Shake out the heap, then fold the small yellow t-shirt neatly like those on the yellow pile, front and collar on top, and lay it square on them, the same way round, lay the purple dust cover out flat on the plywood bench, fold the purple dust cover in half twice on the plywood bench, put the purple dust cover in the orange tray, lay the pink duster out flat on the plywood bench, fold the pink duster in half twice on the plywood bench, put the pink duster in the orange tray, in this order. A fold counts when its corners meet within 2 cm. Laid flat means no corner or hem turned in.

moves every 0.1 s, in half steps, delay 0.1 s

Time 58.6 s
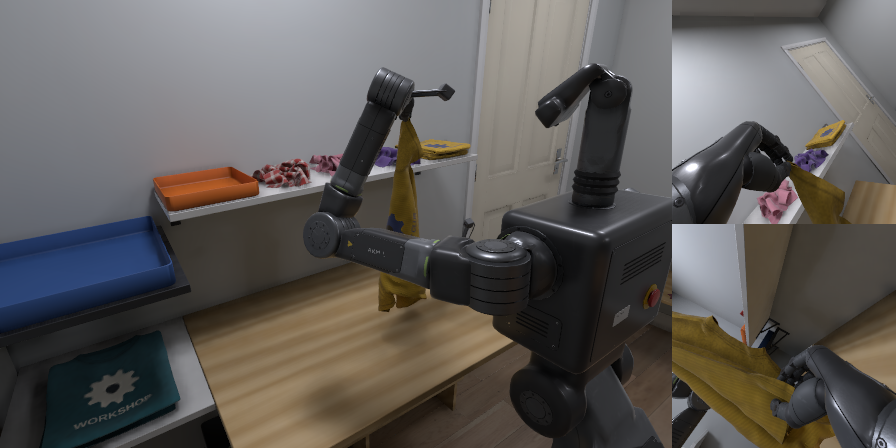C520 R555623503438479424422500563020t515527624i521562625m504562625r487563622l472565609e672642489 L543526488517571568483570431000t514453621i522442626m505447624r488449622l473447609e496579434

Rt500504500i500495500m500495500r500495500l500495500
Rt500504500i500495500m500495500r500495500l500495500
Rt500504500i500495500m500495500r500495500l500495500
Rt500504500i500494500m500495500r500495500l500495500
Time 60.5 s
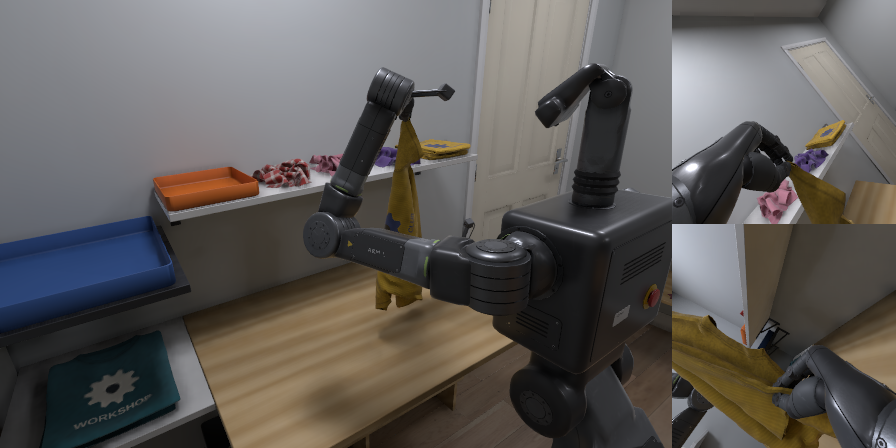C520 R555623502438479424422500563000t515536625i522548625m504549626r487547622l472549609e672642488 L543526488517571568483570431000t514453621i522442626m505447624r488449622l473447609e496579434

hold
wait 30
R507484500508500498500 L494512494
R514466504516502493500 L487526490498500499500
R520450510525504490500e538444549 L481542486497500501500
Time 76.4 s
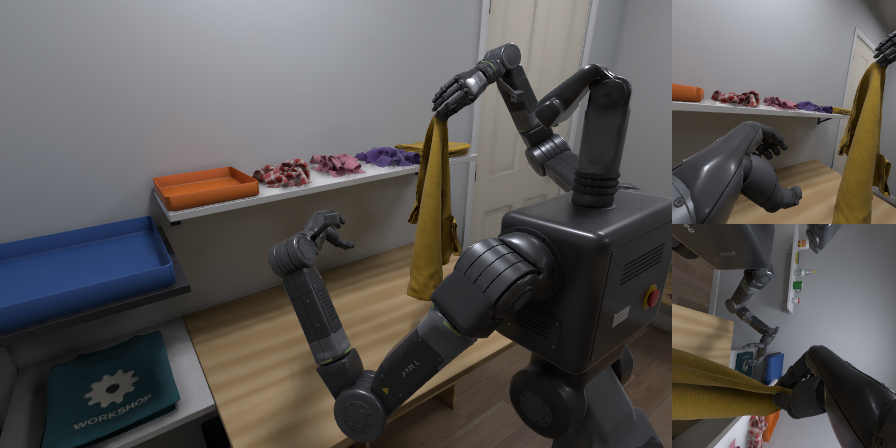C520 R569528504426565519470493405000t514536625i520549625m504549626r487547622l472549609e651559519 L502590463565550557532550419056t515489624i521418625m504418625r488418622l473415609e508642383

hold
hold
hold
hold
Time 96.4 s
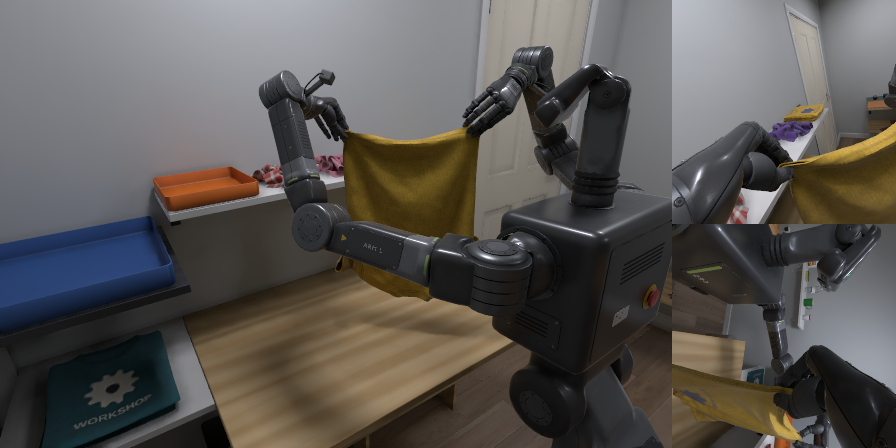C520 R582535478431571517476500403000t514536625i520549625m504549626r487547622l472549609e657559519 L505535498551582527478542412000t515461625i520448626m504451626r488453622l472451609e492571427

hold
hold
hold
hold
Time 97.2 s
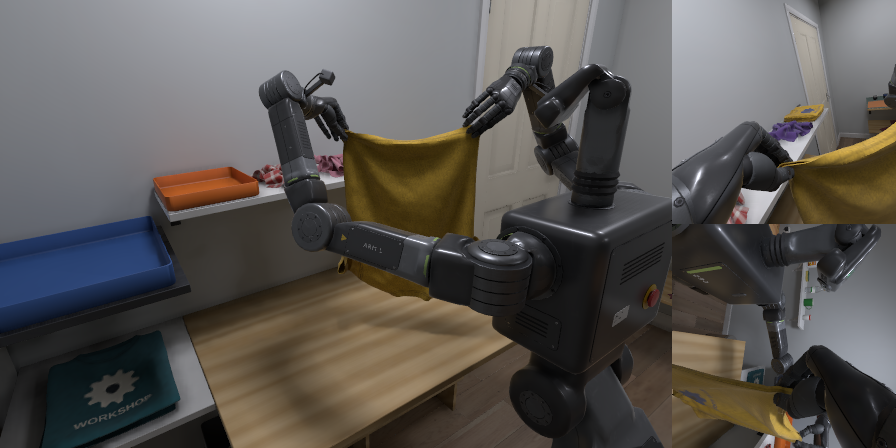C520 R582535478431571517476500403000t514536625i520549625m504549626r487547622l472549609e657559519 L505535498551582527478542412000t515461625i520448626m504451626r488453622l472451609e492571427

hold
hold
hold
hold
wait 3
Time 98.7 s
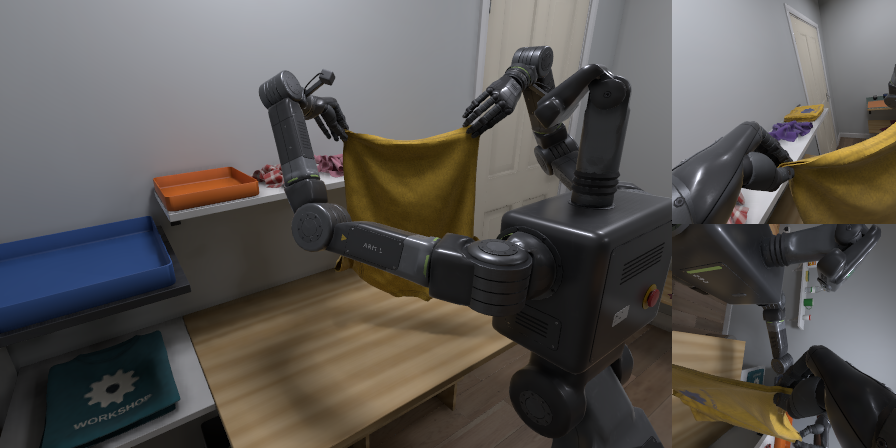C520 R582535478431571517476500403000t514536625i520549625m504549626r487547622l472549609e657559519 L505535498551582527478542412000t515461625i520448626m504451626r488453622l472451609e492571427

hold
hold
hold
hold
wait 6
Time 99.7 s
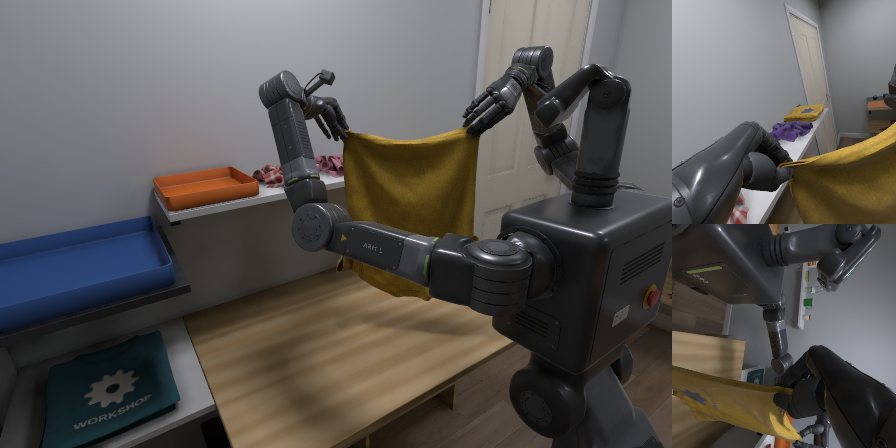C520 R582535478431571517476500403000t514536625i520549625m504549626r487547622l472549609e657559519 L505535498551582527478542412000t515461625i520448626m504451626r488453622l472451609e492571427

hold
hold
hold
hold
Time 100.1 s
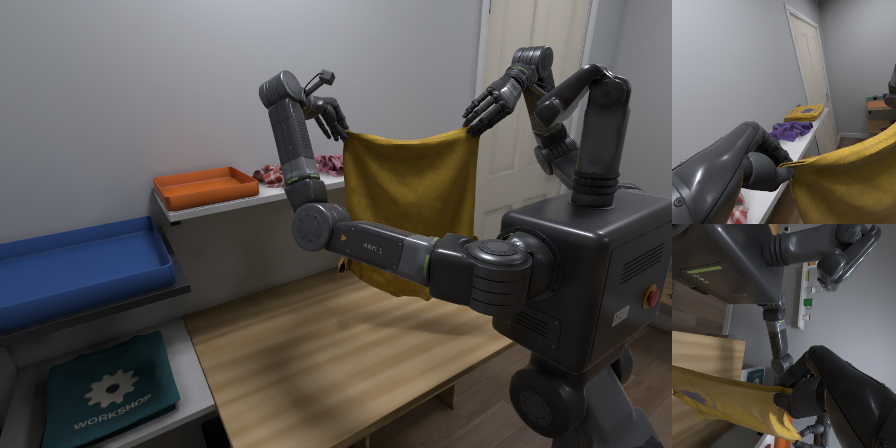C520 R582535478431571517476500403000t514536625i520549625m504549626r487547622l472549609e657559519 L505535498551582527478542412000t515461625i520448626m504451626r488453622l472451609e492571427

hold
hold
hold
hold
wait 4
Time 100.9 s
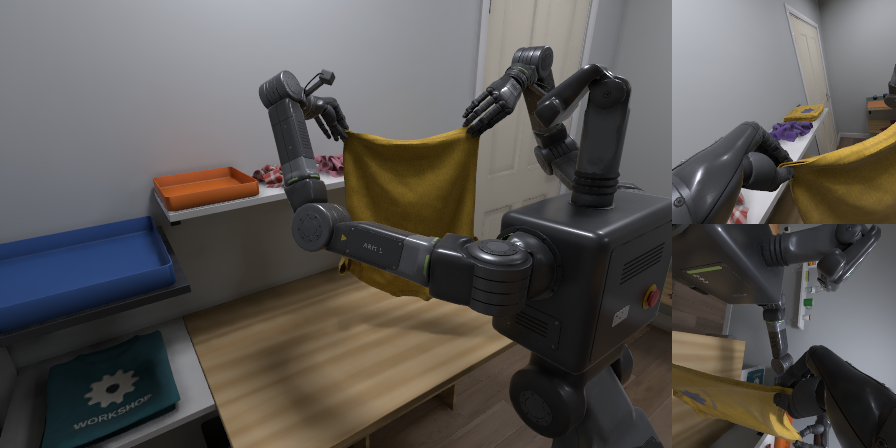C520 R582535478431571517476500403000t514536625i520549625m504549626r487547622l472549609e657559519 L505535498551582527478542412000t515461625i520448626m504451626r488453622l472451609e492571427

hold
hold
hold
hold
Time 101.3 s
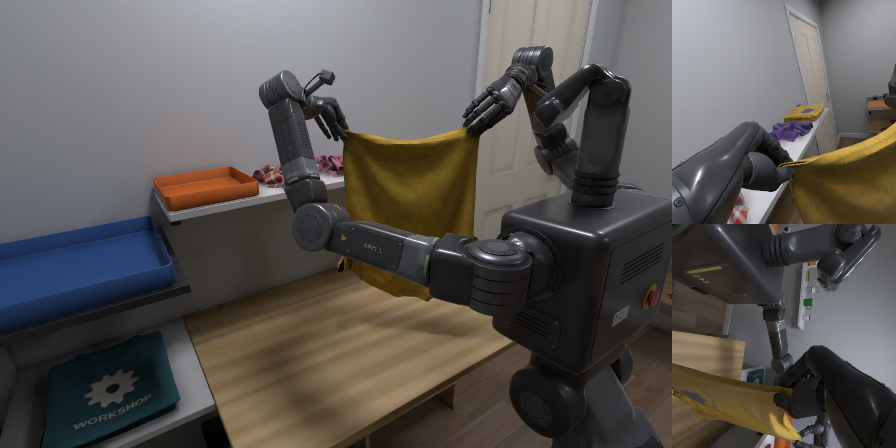C520 R582535478431571517476500403000t514536625i520549625m504549626r487547622l472549609e657559519 L505535498551582527478542412000t515461625i520448626m504451626r488453622l472451609e492571427

hold
hold
hold
hold
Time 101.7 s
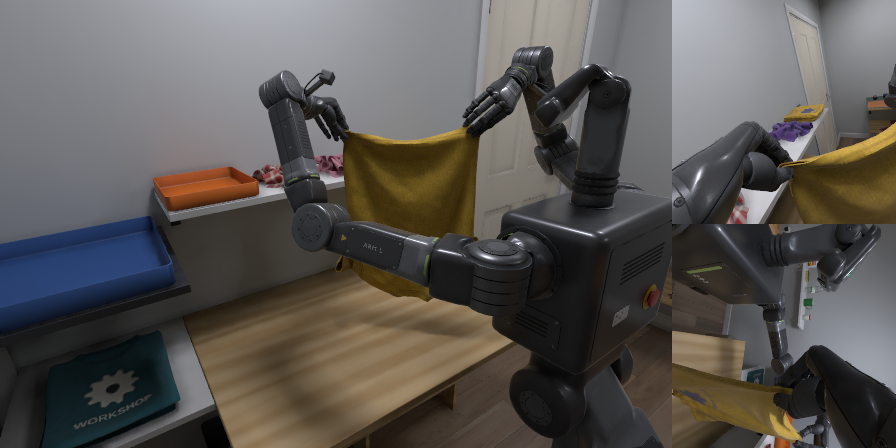C520 R582535478431571517476500403000t514536625i520549625m504549626r487547622l472549609e657559519 L505535498551582527478542412000t515461625i520448626m504451626r488453622l472451609e492571427

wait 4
R491498485499504497500e497490498 L490496496501500505500
R476498471496508495500e487478494 L480498495503502511500
R460500454494512494500 L467498492504504516500
R449502445493516493500 L460502489505504519500
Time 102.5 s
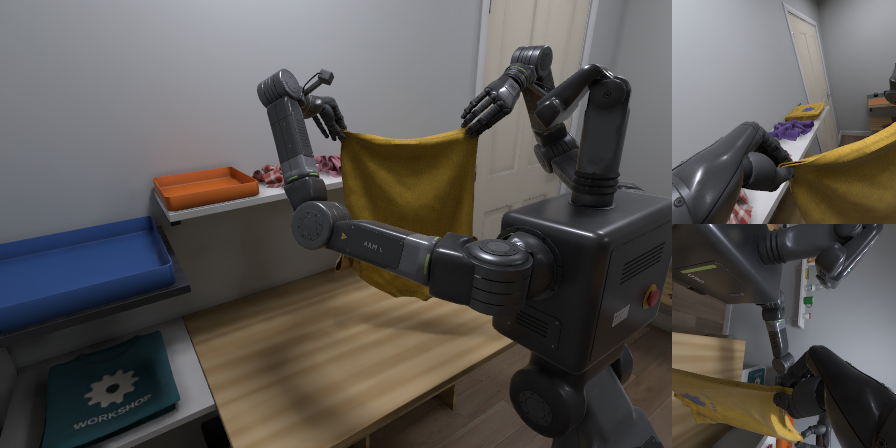C520 R580535476433572518473499404000t514536625i520549625m504549626r487547622l472549609e656557519 L503535497548583527476542413000t515461625i520448626m504451626r488453622l472451609e491570427

R445504441492516490500 L455502489505504522500
R445504441490516489500 L457506490505504522500
R447506444489516491500 L460506489505504522500
R447508444491518492500 L462508489507504523500
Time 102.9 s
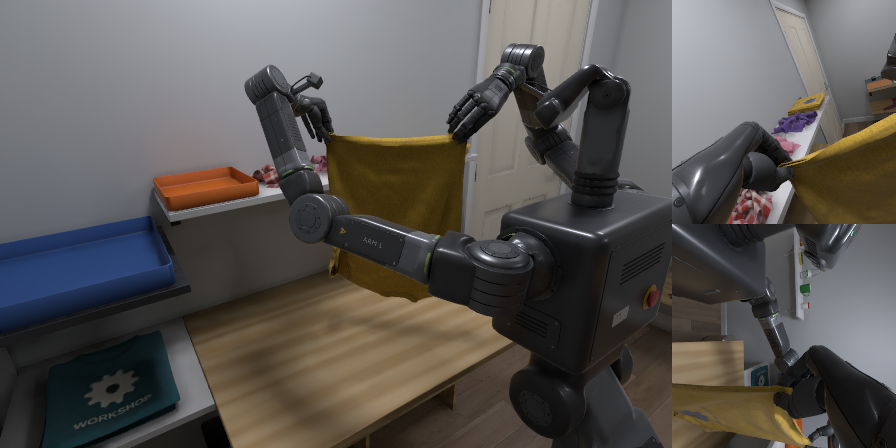C520 R569537465441578521463496407000t514536625i520549625m504549626r487547622l472549609e647549516 L494536496537588529467541415000t515461625i520448626m504451626r488453622l472451609e491566425

R448510447491518492500e459460475 L465508488507504523500
R448510447491516492500 L469510486505504522500
R450510448489516491500 L470512484505504522500
R449512450489514491500 L471514482508504521500
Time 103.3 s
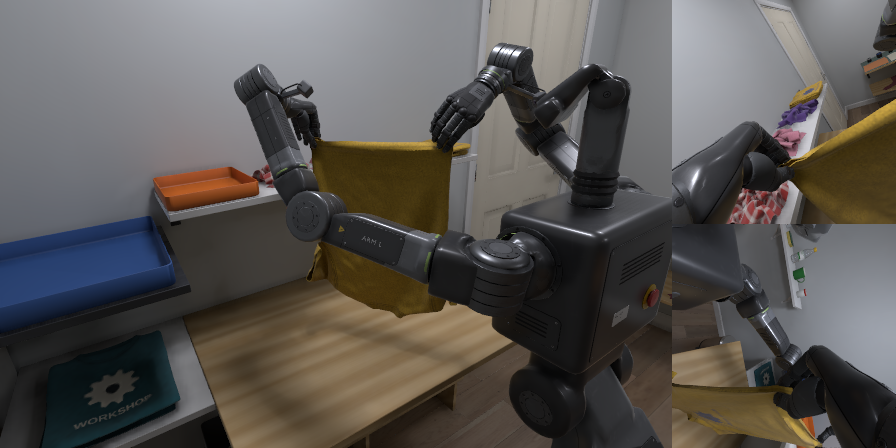C520 R558539454449583522451493413000t514536625i520549625m504549626r487547622l472549609e638542511 L485539494524592532459539418000t515461625i520448626m504451626r488453622l472451609e490564422

R448514452489512491500 L473516483509504520500
R449518450487512490500 L473518483509504520500
R448520452487512490500 L474522484509504520500
R449522453487510490500e452488468 L477524484510504518500
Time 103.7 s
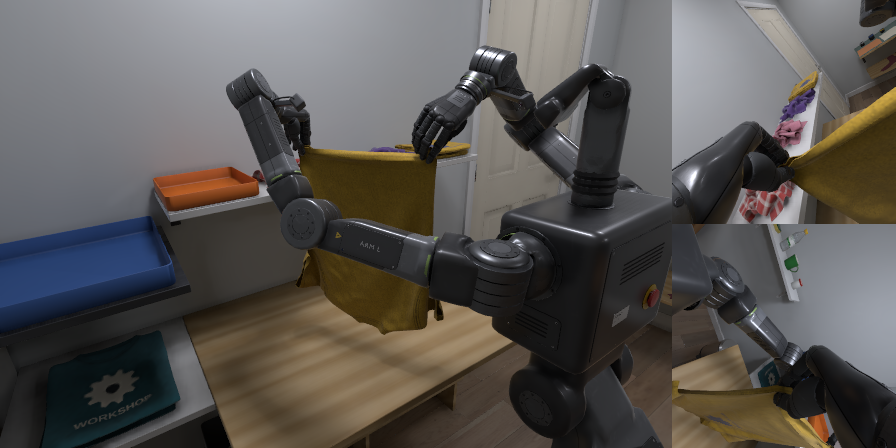C520 R546543444457588520442490419000t514536625i520549625m504549626r487547622l472549609e627537505 L478543490511592537451537421000t515461625i520448626m504451626r488453622l472451609e487567419

R449526453487510490500 L478526482510504518500
R451528454487510490500 L478528482510504518500
R450532455487512490500e454496465 L478532482510504518500
R451532458486510492500e467482461 L480534483508504517500
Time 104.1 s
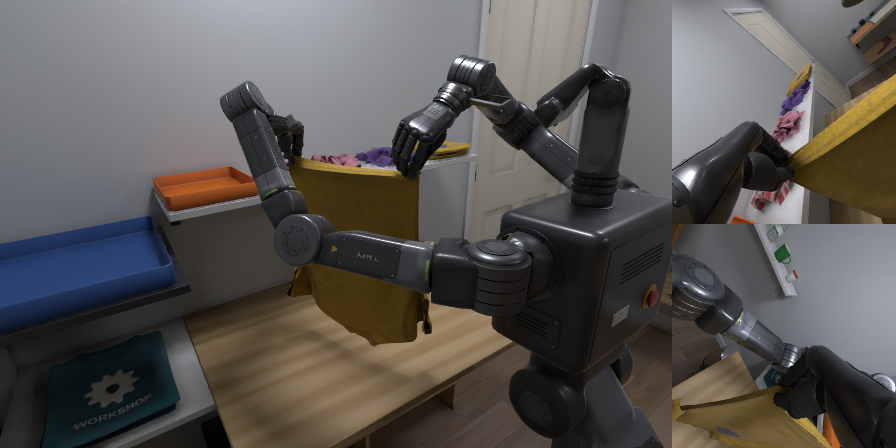C520 R535549434466593515435488424000t514536625i520549625m504549626r487547622l472549609e616535498 L472548487500590543444536426000t515461625i520448626m504451626r488453622l472451609e484573414

R461526467488508493500e481476465 L485528486508502514500
R475516475491506495500e489476472 L491518492505502510500
R491506488e496486484 L499508497
hold
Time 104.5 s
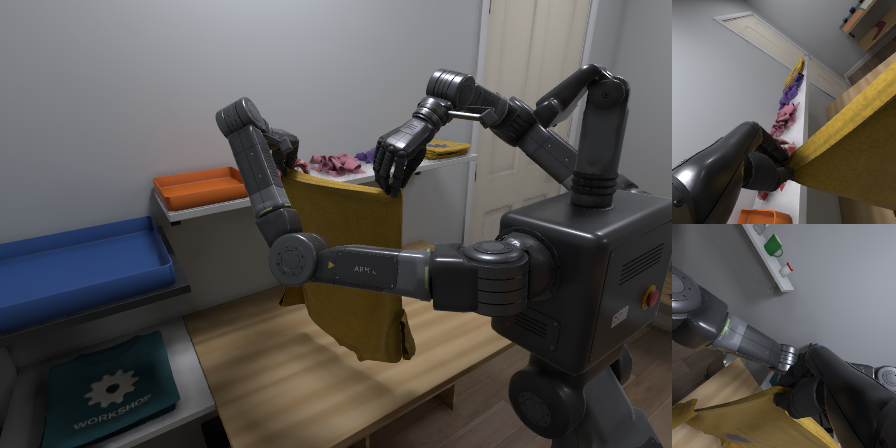C520 R526555427473596510430487430000t514536625i520549625m504549626r487547622l472549609e612532491 L468555485493587548439534429000t515461625i520448626m504451626r488453622l472451609e482580409

R504498500
hold
hold
R509510501498502499500e509492501 L512510503502500501500
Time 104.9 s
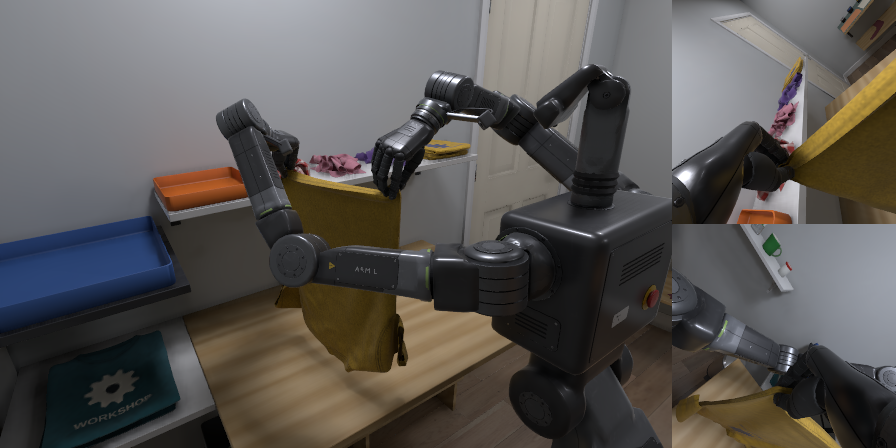C520 R526555427472596509430487430000t514536625i520549625m504549626r487547622l472549609e612531490 L468555485492587548439534429000t515461625i520448626m504451626r488453622l472451609e482580409

R518524504498504496500e520486505 L523524509503502502500
R527540509496504495500e524494515 L535540519505502503500
R532550513494504494500 L544548524505502503500
R535554516495506492500 L546556528505502503500
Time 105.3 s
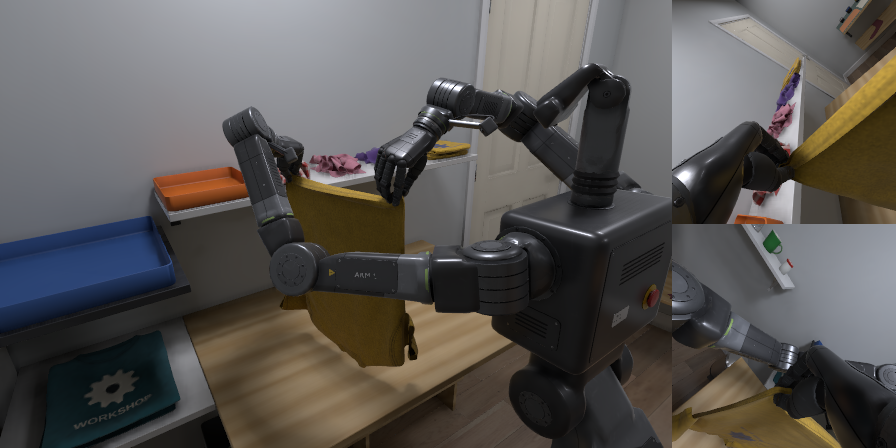C520 R528560428474596508428487432000t514536625i520549625m504549626r487547622l472549609e615529492 L471560487492586550438535430000t515461625i520448626m504451626r488453622l472451609e482585409

R533552518495506492500 L546554528508502502500
R536554517495506492500 L548554529508504502500
R536552517495506492500e523512523 L549552527507504504500
R538550518497506493500e526510523 L548552529505502503500
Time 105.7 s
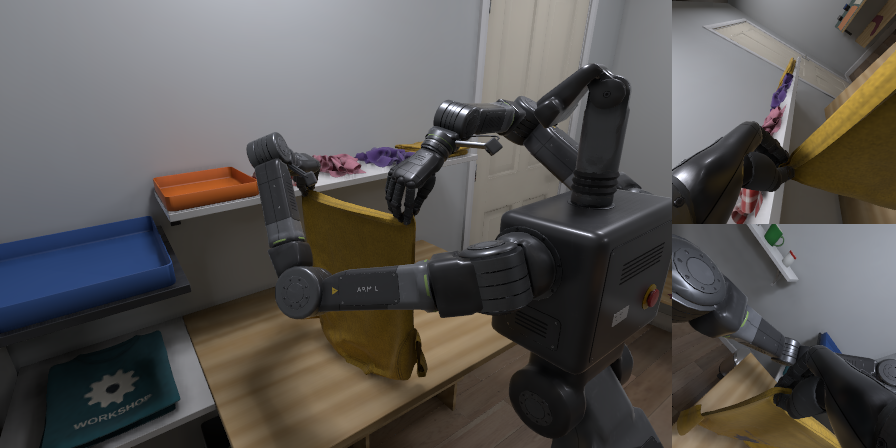C520 R535572431480598506425488435000t514536625i520549625m504549626r487547622l472549609e620533498 L480571493491584554436537433000t515461625i520448626m504451626r488453622l472451609e484598407

R537550520496504495500e528514524 L548550529504502500500
R539550521495504497500e524524529 L550550530503504499500e513538498
R539550524497504498500e525530532 L550550533
R541548525498504499500 L549548535502502501500
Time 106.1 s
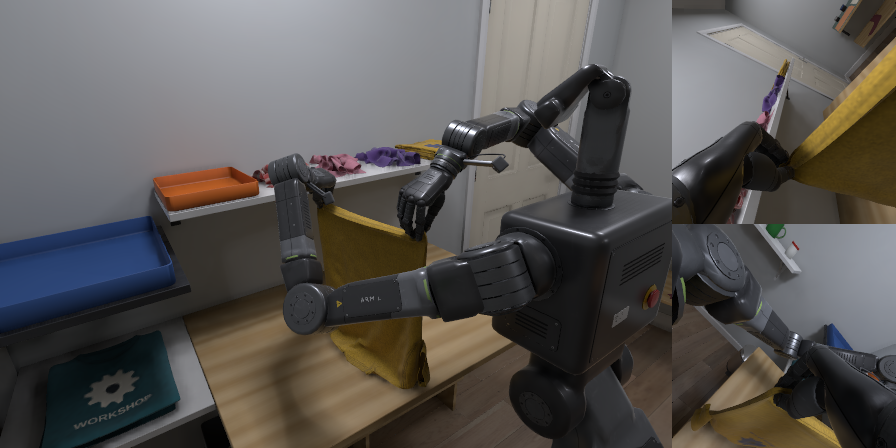C520 R542582436483599503422489438000t514536625i520549625m504549626r487547622l472549609e626536503 L490582499491582557434538435000t515461625i520448626m504451626r488453622l472451609e487607407

R543550526499502497500 L549550535503502499500
R542546528499502497500 L547546534501504498500
R542546528497504498500 L549546535501504498500
R542546530497504498500 L548546536
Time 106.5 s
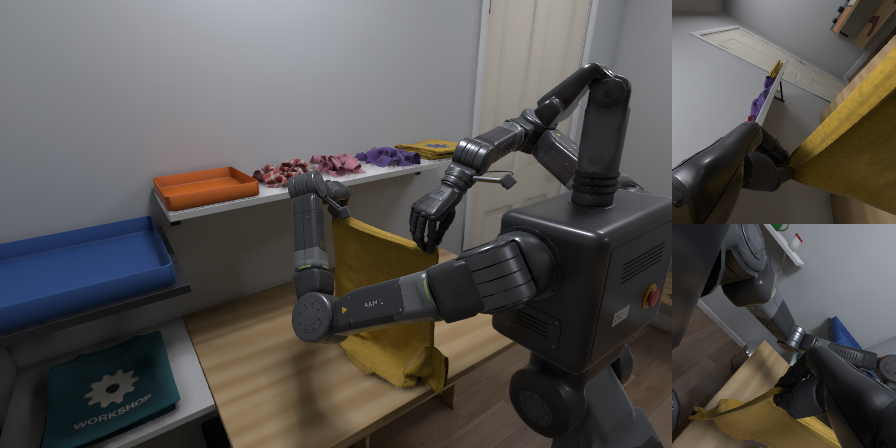C520 R550593441484599503421489440000t514536625i520549625m504549626r487547622l472549609e632541509 L499593506493582557433539436000t515461625i520448626m504451626r488453622l472451609e491613409

R544548532 L550548537502502501500
R543546533499502497500e544526520 L550544537503502499500
R543546533499504497500e547526519 L548544536501504498500
R543544533497504498500e551528517 L548546536
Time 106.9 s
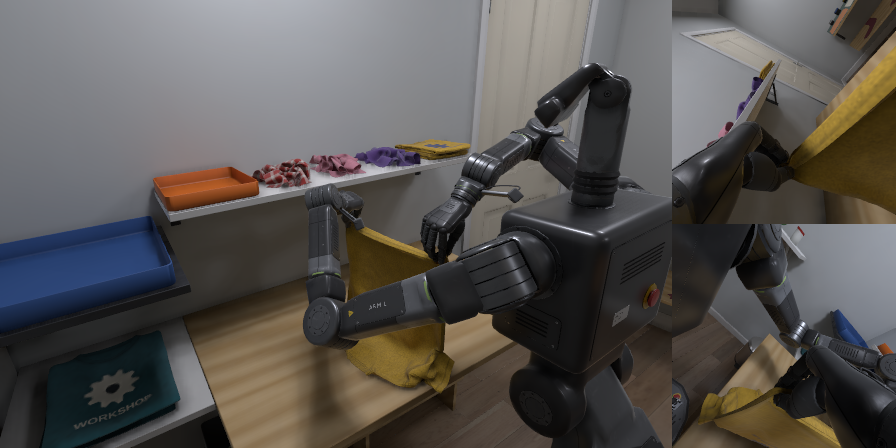C520 R558603448486599501420489442000t514536625i520549625m504549626r487547622l472549609e641548514 L509603514494581558432540438000t515461625i520448626m504451626r488453622l472451609e495619412

R541544532e551534517 L547544538502502501500
R543546533498502499500 L549546539503502499500
R541544532500504500500 L549544539501504498500
R543544533501504503500 L547544538498504499500
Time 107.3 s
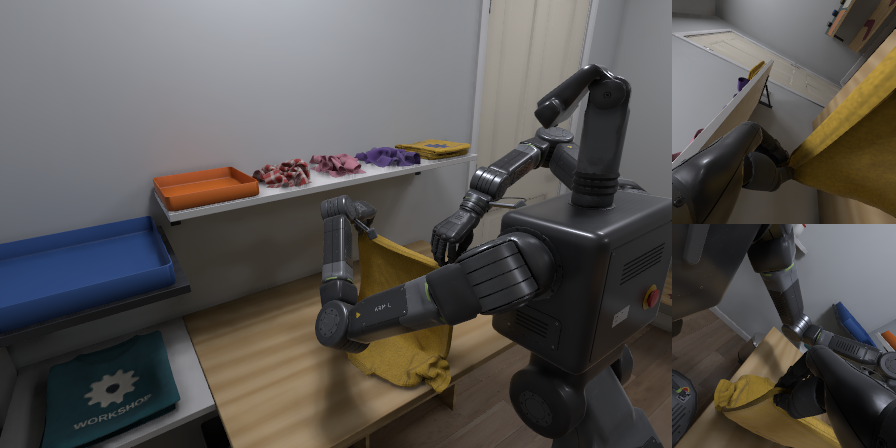C520 R566612455486599500418489443000t514536625i520549625m504549626r487547622l472549609e652554518 L518612522496581559431540440000t515461625i520448626m504451626r488453622l472451609e501624417

R543546533500504504500 L547542538498504499500
R543546533500502507500 L546544540498504499500
R541544532502502508500 L546542540498504499500
R540544534503502507500 L546542540497506501500
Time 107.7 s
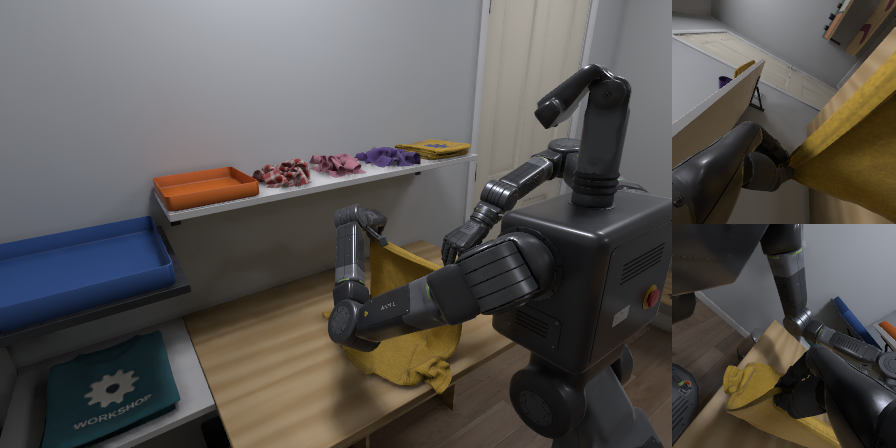C520 R575622462483599500417486446000t514536625i520549625m504549626r487547622l472549609e665563520 L528622530499582558430540441000t515461625i520448626m504451626r488453622l472451609e507627422

R542544535501504505500e572532490 L545542541497504501500
R541542537500504507500e571528483 L545542541498504499500e521500520
R541542537500504507500 L544540543497504498500e521488531
R540544538503502507500 L542542542497506498500e528486536
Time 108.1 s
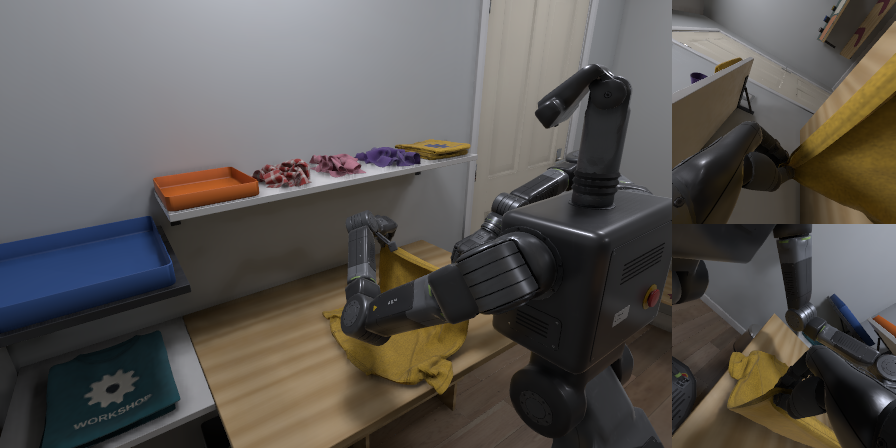C520 R583631470478598501417482447000t514536625i520549625m504549626r487547622l472549609e680571517 L538631539501583556428539442000t515461625i520448626m504451626r488453622l472451609e513628428

R538542537503502507500 L544540543498506499500
R539542540500502507500 L542542542498504499500
R539542540500504507500 L544540543497504501500
R539542540502504508500 L543538545497504501500
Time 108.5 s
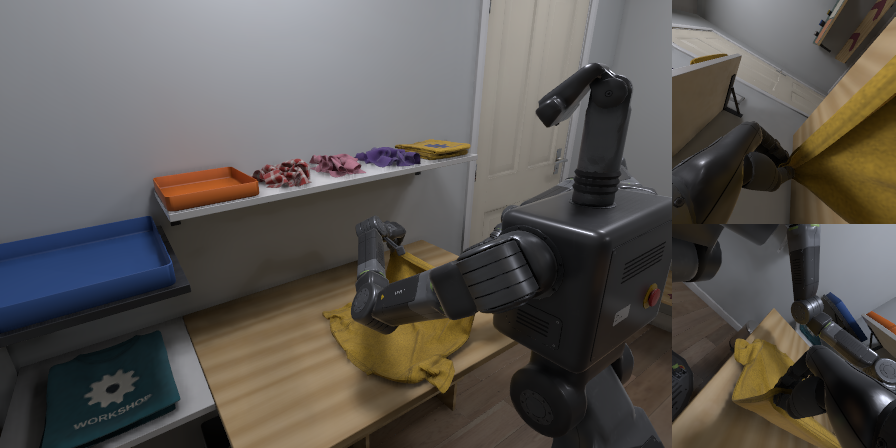C520 R591640478473596503417478448000t514536625i520549625m504549626r487547622l472549609e693575512 L547641548504585553427538444000t515461625i520448626m504451626r488453622l472451609e520626436

R538540537 L541538544498504499500
R530532532501502505500 L533530534498504499500e535478535
R520522521 L521520522498502499500e517476527
R511510509 L508508510
